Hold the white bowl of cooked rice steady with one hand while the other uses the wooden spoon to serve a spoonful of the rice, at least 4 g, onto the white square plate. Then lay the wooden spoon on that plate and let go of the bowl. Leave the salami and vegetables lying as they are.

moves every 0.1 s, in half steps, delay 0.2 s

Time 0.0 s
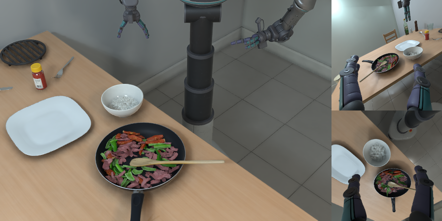C542 R470679552500600500600500500083t500450596i508549597m492549597e468588580 L562688548409507460467544584083t500550596i508451597m492451597e611632549

hold
R502500499t500504500i500496500m500496500 Lt500496500i500504500m500504500
R506502494499502498500t500507500i500493500m500493500 Lt500493500i500507500m500507500
R516506484494508494500t500510500i500490500m500490500 L499498498499502498500t500490500i500510500m500510500
R528512473491514492500t500511500i500490500m500490500 Lt500489500i500511500m500511500
R539516459488518486500t500509500i500489500m500489500 L498498497498504497500t500491500i500511500m500511500
R549520449486522483500t500507500i500489500m500489500 L496498493497506495500t500493500i500511500m500511500
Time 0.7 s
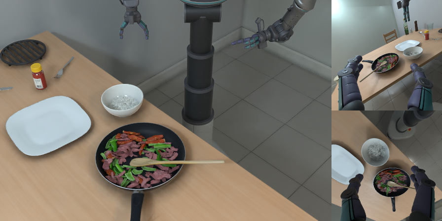C542 R472680549502600497600497496071t500458596i508541597m492541597e469589577 L562688547408507461468544584071t500542596i508459597m492459597e611632549

R553522444483524482500t500505500i500489500m500489500 L495498491496508493500t500494500i500511500m500511500
R555522443482526480500t500505500i500489500m500489500 L495496491497510490500t500495500i500511500m500511500
R555520443482526480500t500506500i500490500m500490500 L495496491496512489500t500494500i500505500m500505500
R554520442482526480500t500507500i500495500m500495500 L494496490494512490500t500493500i500505500m500505500
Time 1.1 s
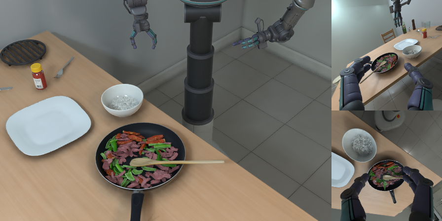C542 R483685538513598485597484481050t500467597i508528597m492528597e471594567 L562687546407511465474547584050t500533596i508472597m492472597e608628548

R552518443480526481500t500508500i500496500m500496500 L493496488494514490500t500492500
R552518445480526481500t500508499 L493494488494514490500t500501499i500503499m500503499
R550516446482526480500t500501499i500495499m500495499 L494494490495514487500t500495499i500508499m500508499
R547514446482524480500t500505498i500493498m500493498 L494494490495514487500t500498500i500501500m500501500
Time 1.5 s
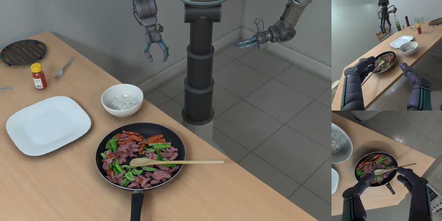C542 R495689525522592468588467466035t500475597i508521597m492521597e475600558 L560687544405517473486552584036t500525596i508477597m492477597e604624547

R544512447482524480500t500503500i500499500m500499500 L495494487493514488500t500497500i500501500m500501500
R542510448482526480500t500505500i500498500m500498500 L495494487493514488500t500498500i500497500m500497500
R540508449482526480500t500501501i500503501m500503501 L496494489496514489500i500498500m500498500
R539508450482526480500 L497494490496514489500
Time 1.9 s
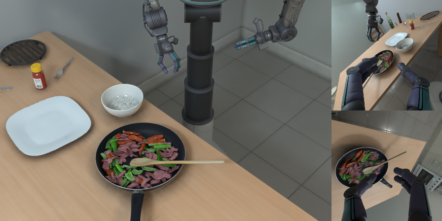C542 R505692513527583452575450456026t500479595i508517596m492517596e480606551 L559686541405525482500557582032t500523596i508480597m492480597e599619547

R535508452482526480500 L499494489493514488500
R534506455482526480500 L499492489493514488500
R531504457482526480500 L499492489493514488500
R528504456480526481500 L500494491496512489500
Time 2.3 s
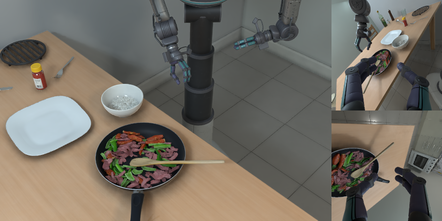C542 R513693502527572436557434451027t500480596i508519597m492519597e485613546 L558684539406533491514560579032t500522596i508479597m492479597e594614547

R525504458481526483500 L501494490496512489500
R524502461483526482500 L501494490493514488500
R522500462482526480500e511536487 L501492490493514488500
R519502464482526480500 L501492490496514489500
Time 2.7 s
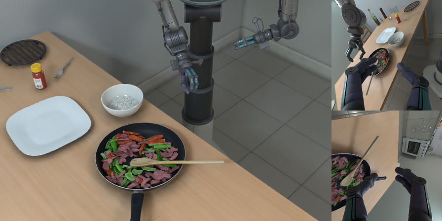C542 R519694492522558422538421452028t500480596i508519597m492519597e490621542 L558683537409541499526561575032t500522596i508479597m492479597e589611548

R514502464482526480500 L503492489496514489500
R515502466482524480500 L503494489493514488500
R514500469482524480500 L503494489493514488500
R512500472482526480500 L504494491496514489500
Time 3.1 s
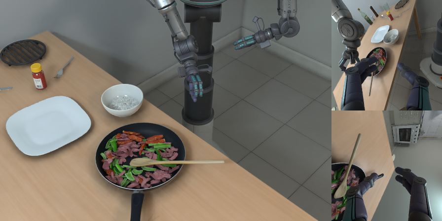C542 R522694484514545412516411458028t500480596i508519597m492519597e493630540 L559682534413549506539561569032t500522596i508479597m492479597e585609549

R508502474480526481500 L504492491496512489500
R507502475481526483500 L504494491494512490500
R506502478483526482500 L505496493495510491500
R505502481482526480500 L503496494496508493500
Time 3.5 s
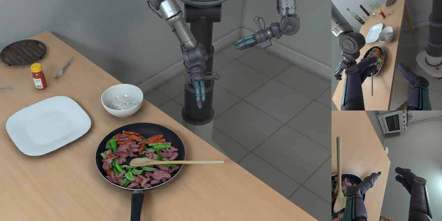C542 R525694478502530405496405469028t500480596i508519597m492519597e497639539 L560681532419557513551560562032t500522596i508479597m492479597e581607550

R503502485484522484500 L502496496497506495500
R502502487488518486500 L502496496498504497500
R502502492492512491500 L502498499499502498500
R502502496494506494500 L500498500499502498500
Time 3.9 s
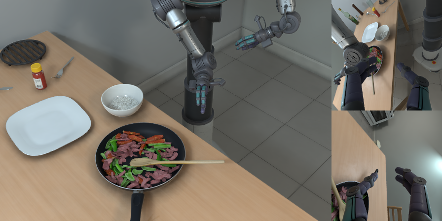C542 R525695474488520403480404483028t500480596i508519597m492519597e501647540 L561680531422561516557559557032t500522596i508479597m492479597e579607550

hold
R500500500500502500500 L500500500
hold
R500498500500500500500
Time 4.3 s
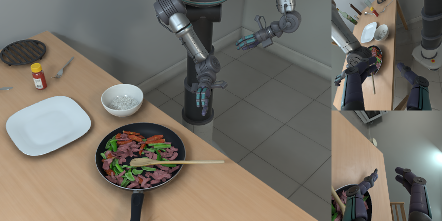C542 R525695473484517403475404487028t500480596i508519597m492519597e502649540 L561680531423562516559559556032t500522596i508479597m492479597e579607550

hold
R498502501 L498502501
R498510501e497512499 L500510500e503510501
R500522500e499524498 L500522500e503522501
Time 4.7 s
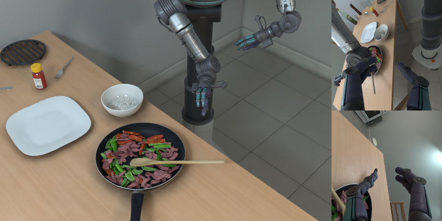C542 R525695473484517403475404487028t500480596i508519597m492519597e502649540 L561680531423562516559559556032t500522596i508479597m492479597e579607550

R500532500e500534500 L501532502e501534502
R500540500e500542500 L501540502e500542500
R500550500e501550502 L500550500e501548497
R500552500e504552502 L498552501e500550496
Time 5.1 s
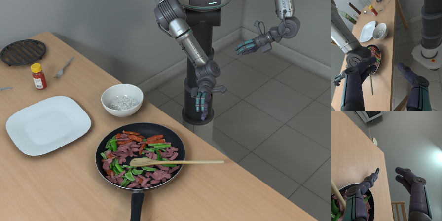C542 R525702473484517403475404487028t500480596i508519597m492519597e502656540 L561687531423562516559559556032t500522596i508479597m492479597e579614550

R501550502e503548501 L500548500e501548497
R501544502e500544500 L500544500e500544500
R500542500e500542500 L500542500e500544500
R500540500e500542500 L498542501e500542500
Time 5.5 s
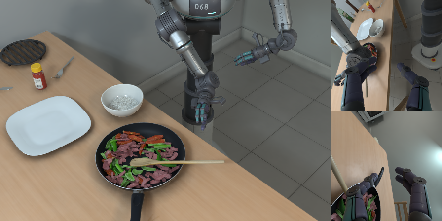C542 R525713473484517403475404487028t500480596i508519597m492519597e503667541 L561698531423562516559559556032t500522596i508479597m492479597e579624549

R500542500e500544500 L500542500e500542500
R498544501e500544500 L501542502e500544500
R498542501e500544500 L501542502e500544500
R501538502e499540498 L500540500e500540500
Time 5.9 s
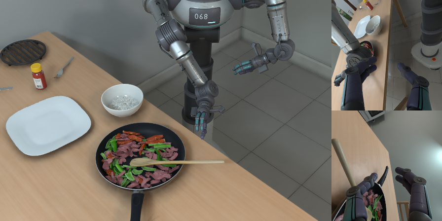C542 R525722473484517403475404487028t500480596i508519597m492519597e503676541 L561707531423562516559559556032t500522596i508479597m492479597e579633549

R500538500e500540500 L500540500e500540500
R500540500e500540500 L498540501e500540500
R500538500e500540500 L498538501e498540501
R500538500e500540500 L500538500e500540500
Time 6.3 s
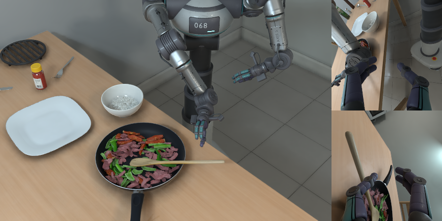C542 R525731473484517403475404487028t500480596i508519597m492519597e503685541 L561716531423562516559559556032t500522596i508479597m492479597e579642549

R500538500e500538500 L501538502e500540500
R501540502e500540500 L501540502e500540500
R501538502e500540500 L500538500e500540500
R498534501e499534498 L500532500e499536503
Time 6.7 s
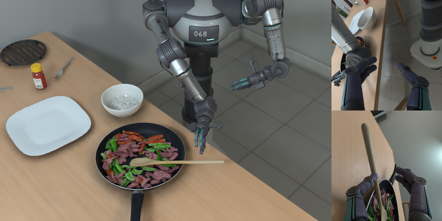C542 R525740473484517403475404487028t500480596i508519597m492519597e503693541 L561725531423562516559559556032t500522596i508479597m492479597e579651549

R498524501e496524498 L500524500e499528507
R500512500 Le499516505
R500502500
hold
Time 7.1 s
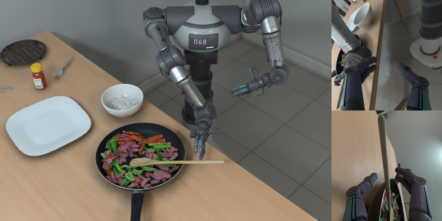C542 R525745473484517403475404487028t500480596i508519597m492519597e502699540 L561730531423562516559559556032t500522596i508479597m492479597e579657551

hold
L498502501
Rt500501500i500499500m500499500
R501500497
R500502491t500509497i500493498m500493498
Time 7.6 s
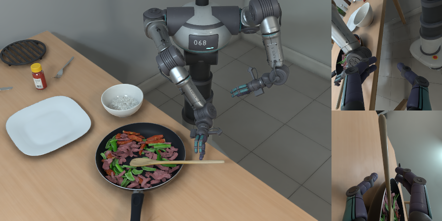C542 R525745473484517403475404487028t500480596i508519597m492519597e502699540 L561730531423562516559559556032t500522596i508479597m492479597e579657550

R499504482t500502500i500498500m500498500
R499504473t500506499i500495499m500495499
R499504473t500498501i500501500m500501500
R501502481i500501500m500501500
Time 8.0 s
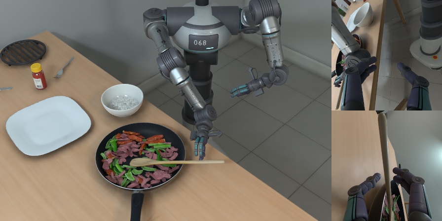C542 R525746469484517403475404487019t500485595i508515596m492515596e503702541 L561730531423562516559559556032t500522596i508479597m492479597e579657550

R500500491
hold
R500500500
R500500500t500502500i500499500m500499500
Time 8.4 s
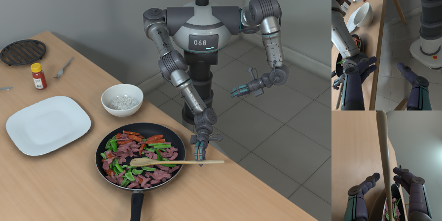C542 R525746466484517403475404487021t500483596i508516596m492516596e504704542 L561730531423562516559559556032t500522596i508479597m492479597e579657550

Rt500504500i500496500m500496500
Rt500504500
Rt500504500i500496500m500496500
Rt500504500i500496500m500496500
Rt500504500i500496500m500496500
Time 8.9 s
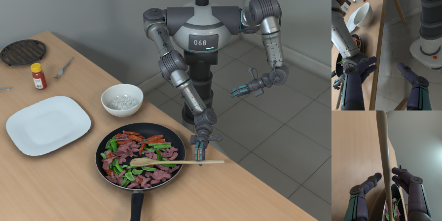C542 R525746466484517403475404487014t500487596i508512596m492512596e504704542 L561730531423562516559559556032t500522596i508479597m492479597e579657550

Rt500504500i500496500m500496500
Rt500505500i500496500m500496500
Rt500501500i500499500m500499500
Rt500514492i500489495m500489495
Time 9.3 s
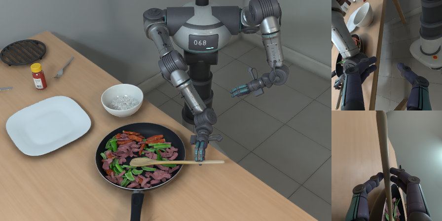C542 R525746466484517403475404487008t500490596i508510597m492510597e504704542 L561730531423562516559559556032t500522596i508479597m492479597e579657550

Rt500525482i500479488m500480488
Rt500529474i500474483m500475483
Rt500527477
Rt500527477m500475484
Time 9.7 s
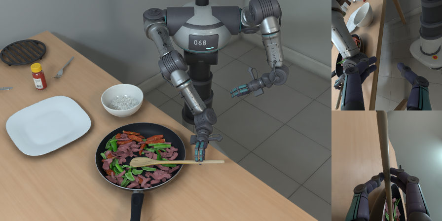C542 R525746466484517403475404487004t500493595i508509596m492508596e504704542 L561730531423562516559559556032t500522596i508479597m492479597e579657550

Rt500526478i500474483
hold
hold
hold
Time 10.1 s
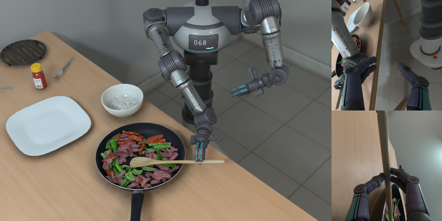C542 R525746466484517403475404487004t500493594i508509596m492508596e504704542 L561730531423562516559559556032t500522596i508479597m492479597e579657550

hold
hold
R500496500
R500490500
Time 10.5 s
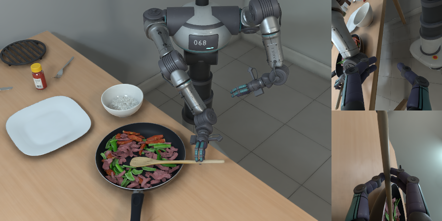C542 R525746466484517403475404487004t500493594i508509596m492508596e504704542 L561730531423562516559559556032t500522596i508479597m492479597e579657550

R498478501499500498500
R497466502497502499500
R491450505496506498500
R483440507494512494500
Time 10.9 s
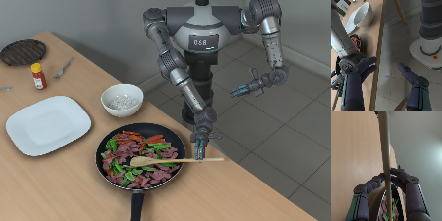C542 R525742467483516403475404488004t500493594i508509596m492508596e503700541 L561730531423562516559559556032t500522596i508479597m492479597e579657550

R475436512490518490500t500526479i500474482m500474483
R466436517487522489500
R458440519486526487500 L496500500
R455446521485528486500 L485500502
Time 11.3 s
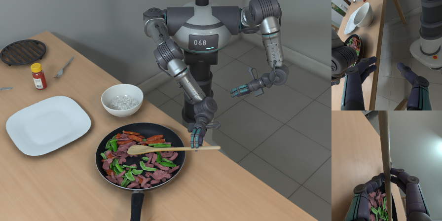C542 R519729469473511404468405498004t500493594i508509596m492508596e499689540 L561730531423562516559559556032t500522596i508479597m492479597e579657550

R453454522484530484500 L467502503
R451460523482530485500 L449502504
R449464527483528487500 L428504507
R447466528485528486500 L413506508
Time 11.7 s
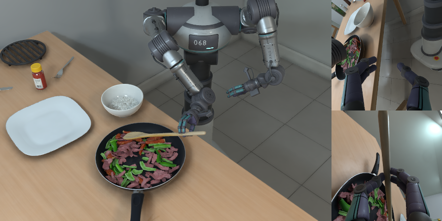C542 R509718474454504411459411517004t500493594i508509596m492508596e495682540 L554730531423562516559559556032t500522596i508479597m492479597e575656551

R447466528485530486500 L405506510e472496507
R446464531483530487500 L403504516e487496505
R445462533482528485500 L402504519e488498502
R444460534484528484500 L403504523e486504499
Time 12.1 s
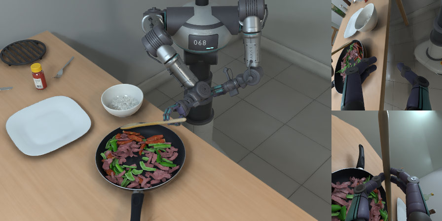C542 R497711480436500423456418537004t500493594i508509596m492508596e490677540 L534732534423562516559558556032t500522596i508479597m492479597e568656552

R442458535485530486500t500526480e470466512 L404502525e487508498
R443454537485530486500e479456519 L406502528e484512496
R442450540485528486500e485444527 L406502533e483518491
R440450541485528486500e491440533 L406500537e486524487
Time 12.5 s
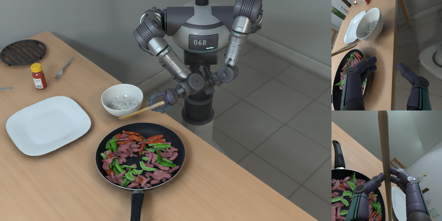C542 R485702488421500438457429556004t500493594i508509596m492508596e483669543 L514733539423562516559558556032t500522596i508479597m492479597e565657552

R440452544482530485500e495440535 L407500539e483530487
R441454545482530485500e497442539 L410502540e479538484
R442460547485528486500e495448540 L414504540e474544483
R443468546485526486500e494456538 L421508536e472552484
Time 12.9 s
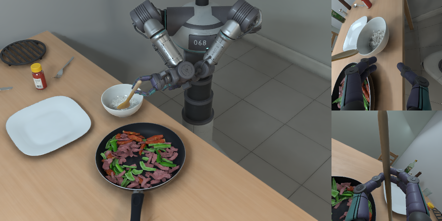C542 R472692498410503456463442572004t500493594i508509596m492508596e482657550 L494733547423562516559558556032t500522596i508479597m492479597e561664549

R451476539487524489500e495466532 L436514529e471548489
R461482532491520492500e498476524 L452516521e472540495
R475488521494512494500e496484516 L469514511
R486492512495506496500 L484510504
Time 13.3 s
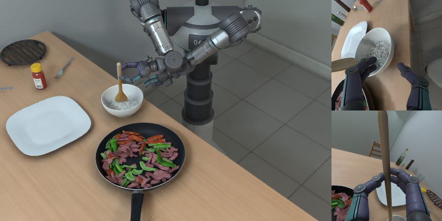C542 R462687506405507470471451582004t500493594i508509596m492508596e481650556 L481735554423562516559558556032t500522596i508479597m492479597e556671547

hold
R501500502500502500500 L498500501
L500500500
hold
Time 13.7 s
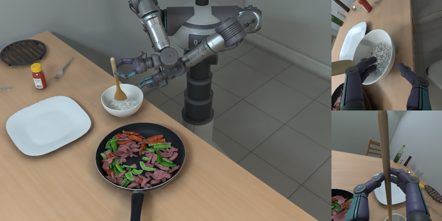C542 R459686508404509475474454585004t500493594i508509596m492508596e480648558 L477737555423562516559558556032t500522596i508479597m492479597e553675547

L500500500t500498500i500502500m500502500
R500498500t500525481i500473481m500474482 L498504501t500495500i500505500m500505500
L495510503e502522492
L489520504t500495500i500505500m500505500e503542485
L482528505t500498500i500501500m500501500e496548489
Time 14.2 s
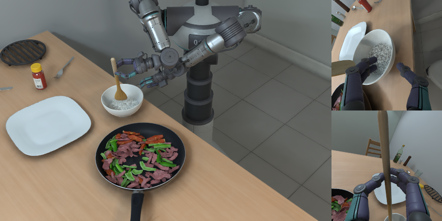C542 R459686508404509475474454585004t500493594i508508596m492508596e480648558 L477738555423562516559559556027t500520596i508481597m492481597e553677546

L481530506t500494498i500505499m500505499e488542495
L482526505t500498500i500502500m500502500e486532499
L489520501t500496500i500504500m500504500
L496512500t500497501i500504501m500504501
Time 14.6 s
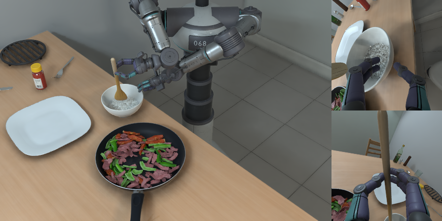C542 R459686508404509475474454585004t500493594i508508596m492508596e480649559 L473743556423562516559558556018t500515595i508485596m492485596e552686545

L498504501t500496500
Lt500496500i500505500m500505500
Lt500496500i500506500m500506500
Lt500496501i500506500m500506500
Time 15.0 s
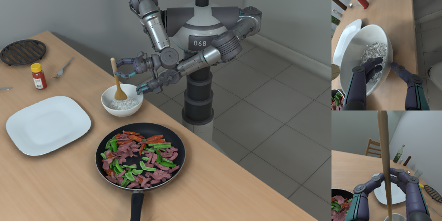C542 R459685508404509475474454585004t500493594i508508596m492508596e480649559 L472746556423562516559558556010t500511596i508489597m492489597e551687546

Lt500496500i500505500m500505500
Li500506500m500506500
Lt500496498i500504498m500504498
Lt500491495i500508495m500508495
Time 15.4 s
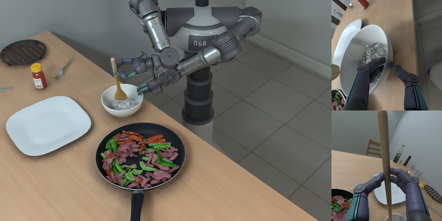C542 R459685508404509475474454585004t500493594i508508596m492508596e480649559 L472746556423562516559558556002t500508597i508494598m492494598e551687546

Lt500488493i500510494m500509494
Li500509495
R500500500 Lt500488494i500510496m500509496
R499506503499498498500
R499516507496498498500
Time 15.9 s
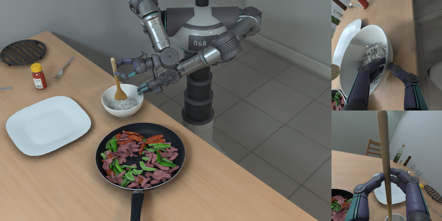C542 R459686508404509475474454585004t500493594i508508596m492508596e480649559 L472746556423562516559558556000t500506595i508495597m492495596e551687546

R500530512492496498500
R499542514490496499500t500525482i500473480m500474481
R499546514492496498500
R499544510494498497500
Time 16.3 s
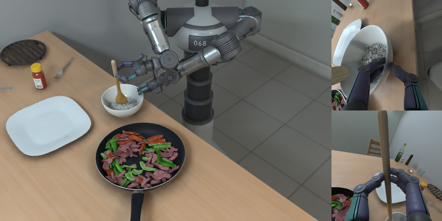C542 R459690510404509472471458586004t500493594i508508596m492508596e480649558 L472746556423562516559558556000t500507595i508495597m492495597e551687546

R499540505499500498500
R500536500505500501500
R501534495510500501500
R501534490514500501500t500527481i500475482m500475483
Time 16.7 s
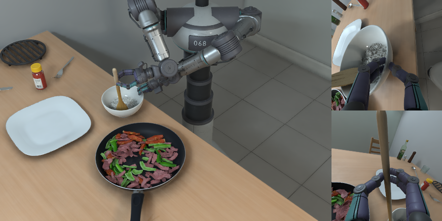C542 R459701511405509471470460586004t500492595i508508596m492507595e480654553 L472746556423562516559558556000t500507595i508495597m492495597e551687546

R502532487519500501500
R501530486522500502500
R502530483522500502500
R502532483522498502500t500528479
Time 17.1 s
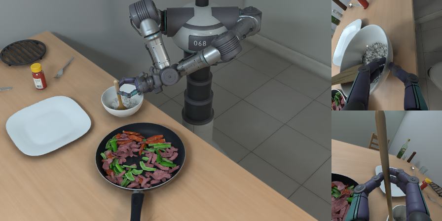C542 R459708509405512473470449581004t500492596i508507595m492507595e481659549 L472746556423562516559558556000t500507595i508495597m492495597e551687546

R503532485522498502500
R502530487520500503500
R502530487520500503500
R500530488522500502500
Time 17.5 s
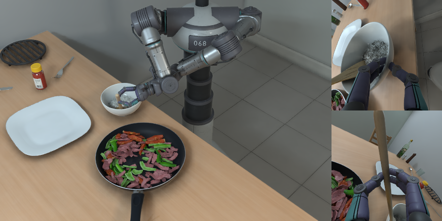C542 R460715505405515474471436571004t500492596i508507595m492507595e482665546 L472746556423562516559558556000t500507595i508496597m492495597e551687546

R500530491522500502500
R501530495522500502500t500528478i500476484m500476484
R502530499522500502500
R501530502522500502500
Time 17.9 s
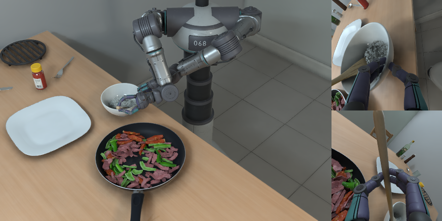C542 R460721503404518477472425560004t500492596i508507595m492507595e484670543 L472746556423562516559558556000t500507595i508495597m492495597e551687546

R499528503522500502500
R499526503522500502500
R499524503521498500500
R500522504521498500500
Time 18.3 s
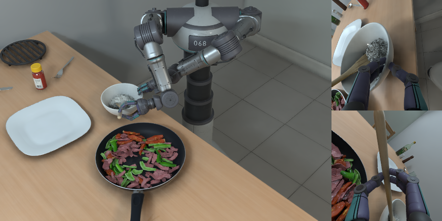C542 R460728504404520480473416547004t500492596i508507595m492507595e484675541 L472746556423562516559558556000t500507595i508495597m492495597e551687546

R499520503521498500500 Lt500489495i500510495m500511495
R500518500521498497500
R500518500521498497500
R501518497521498497500
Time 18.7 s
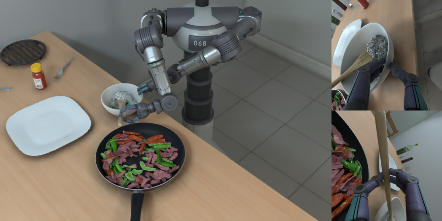C542 R460732504405524482471410533004t500492596i508507595m492507595e484677540 L472746556423562516559558556000t500507596i508496597m492495597e551687546

R501518495521500497500
R501516493522500499500
R501514490522500502500
R502512487522500502500
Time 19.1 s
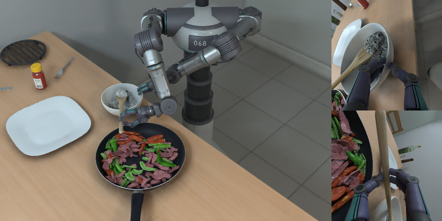C542 R460736503405528486469406518004t500492596i508507595m492507595e484681540 L472746556423562516559558556000t500507596i508496597m492495597e551687546

R501508486520500503500
R503506485521500504500
R504500482522500506500
R503494480522498506500
